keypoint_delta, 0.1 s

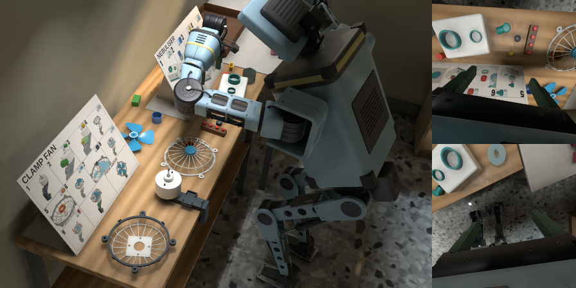R 371 1077 1729, 0 100 0, 50 0 87, 110. L 67 1112 1578, 0 100 0, -50 0 -87, 110. Base. Camera 1303, 5 68 73, 100 -8 0

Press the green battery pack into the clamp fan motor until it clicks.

R500500500 L500500500
